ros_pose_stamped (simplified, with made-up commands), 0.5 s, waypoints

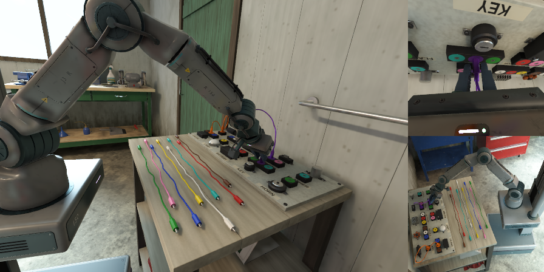R 745 12 55, 59 32 -75, -50 86 -3, 18. Base. Camera 386 -521 318, 24 92 -31, 97 -23 7
pose: {position: {x: 0.7451, y: 0.0119, z: 0.0554}, orientation: {x: -0.247, y: 0.901, z: 0.081, w: 0.347}}
gripper: {position: 0.0177}
base: {forward: 0.0000, left: 0.0000, turn_left: 0.000}

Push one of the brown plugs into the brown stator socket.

pose: {position: {x: 0.6985, y: -0.0010, z: 0.1114}, orientation: {x: -0.210, y: 0.919, z: 0.092, w: 0.320}}
